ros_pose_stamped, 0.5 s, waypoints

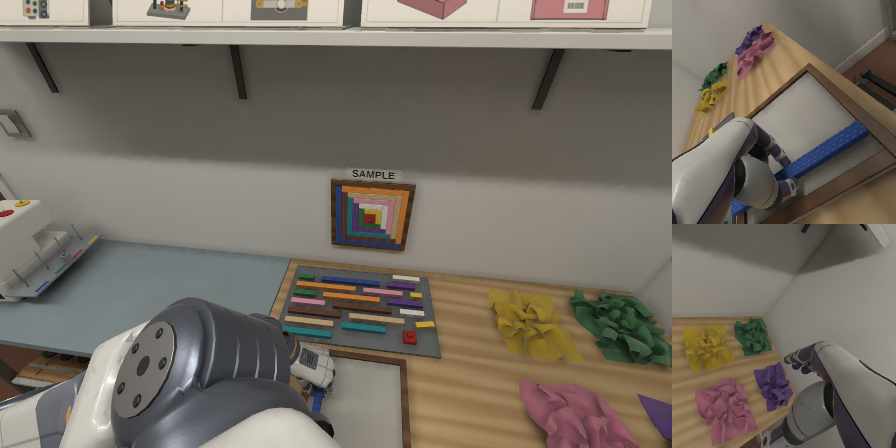R 595 35 522, 0 0 -100, 100 0 0, 96, tips 15 -12 123, 21 106 124, 4 106 125, -13 107 122, -28 104 102. L 223 362 43, 5 -1 -100, -77 63 -4, 5, tips 15 -32 124, 16 -60 125, 7 -45 63, -10 -43 56, -22 -41 51. Base. Camera 95 75 739, 42 70 -58, 86 -52 0
right_pose: {position: {x: 0.5946, y: 0.0347, z: 0.5224}, orientation: {x: 0.707, y: 0.707, z: 0.000, w: 0.000}}
right_gripper: {position: 0.0960}
right_thumb: {thumb_x: 0.0149, thumb_y: -0.0120, thumb_z: 0.1231}
right_index: {index_x: 0.0211, index_y: 0.1056, index_z: 0.1242}
right_middle: {middle_x: 0.0039, middle_y: 0.1063, middle_z: 0.1253}
right_ring: {ring_x: -0.0126, ring_y: 0.1067, ring_z: 0.1216}
right_little: {little_x: -0.0282, little_y: 0.1044, little_z: 0.1022}
left_pose: {position: {x: 0.2231, y: 0.3623, z: 0.0428}, orientation: {x: -0.428, y: 0.903, z: -0.013, w: 0.021}}
left_gripper: {position: 0.0054}
left_thumb: {thumb_x: 0.0153, thumb_y: -0.0323, thumb_z: 0.1243}
left_index: {index_x: 0.0158, index_y: -0.0605, index_z: 0.1254}
left_middle: {middle_x: 0.0066, middle_y: -0.0449, middle_z: 0.0630}
left_ring: {ring_x: -0.0105, ring_y: -0.0428, ring_z: 0.0560}
left_little: {little_x: -0.0220, little_y: -0.0414, little_z: 0.0508}
base: {forward: 0.0000, left: 0.0000, turn_left: 0.000}

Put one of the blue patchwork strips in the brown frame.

right_pose: {position: {x: 0.5947, y: 0.0346, z: 0.5222}, orientation: {x: 0.707, y: 0.707, z: 0.000, w: 0.000}}
left_pose: {position: {x: 0.2243, y: 0.3615, z: 0.0383}, orientation: {x: -0.429, y: 0.903, z: -0.013, w: 0.021}}
left_gripper: {position: 0.0000}
left_thumb: {thumb_x: 0.0163, thumb_y: -0.0384, thumb_z: 0.1223}
left_index: {index_x: 0.0169, index_y: -0.0547, index_z: 0.1235}
left_middle: {middle_x: 0.0066, middle_y: -0.0449, middle_z: 0.0651}
left_ring: {ring_x: -0.0105, ring_y: -0.0428, ring_z: 0.0570}
left_little: {little_x: -0.0220, little_y: -0.0414, little_z: 0.0518}
